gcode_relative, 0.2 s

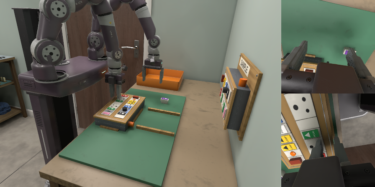R 227 56 81, 0 -1 -100, -100 1 0, 28. L 377 246 128, 0 0 -100, 100 0 0, 94. Base. Camera 630 -747 481, -28 87 -40, 95 32 3

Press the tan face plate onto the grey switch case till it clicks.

T1 G91 G1 X8.7 Y-8.0 Z10.0 A0.0 B0.0 C0.0 S36.9
